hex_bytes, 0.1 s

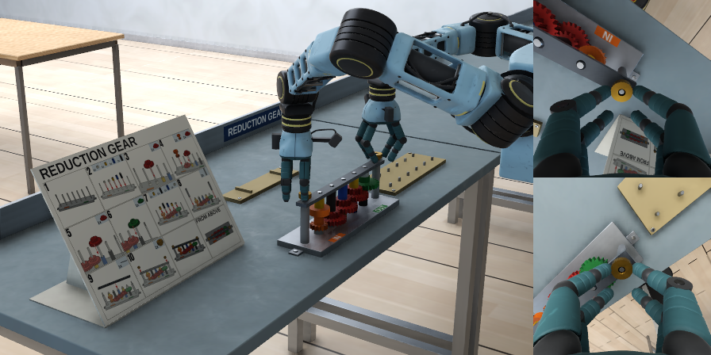R 260 605 1855, 0 100 0, 96 0 27, 23, tips 18 -20 131, 19 19 131, -19 21 131, -19 -19 131. L 58 606 1613, 0 100 0, -9 0 -100, 24, tips 19 20 131, 19 -20 131, -19 -19 131, -19 20 131. Base. Camera 733, 0 34 94, 100 0 0

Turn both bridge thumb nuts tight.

80A7DA7FF8027FFA46F218008008008008008008007F38008008008008077D380C800801A37F138007F380080080D801800800800800800800800800800
